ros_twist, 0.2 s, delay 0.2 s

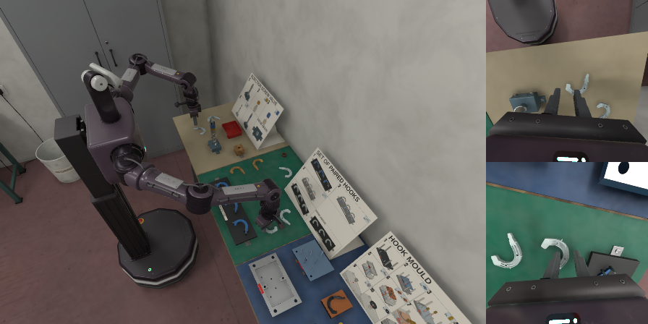R 557 -474 31, 0 0 -100, -95 -30 0, 26. L 447 302 115, 0 1 -100, 19 98 1, 26. Base. Camera 205 -1024 1207, 26 62 -74, 92 -39 0

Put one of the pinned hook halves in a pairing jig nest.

right_twist: {linear: {x: 0.001, y: -0.004, z: -0.025}, angular: {x: 0.00, y: 0.00, z: 0.00}}
right_gripper: {position: 0.026}
left_twist: {linear: {x: 0.000, y: 0.000, z: 0.000}, angular: {x: 0.00, y: 0.00, z: 0.00}}
left_gripper: {position: 0.026}
cmd_vel: {linear: {x: 0.000, y: 0.000}, angular: {z: 0.00}}
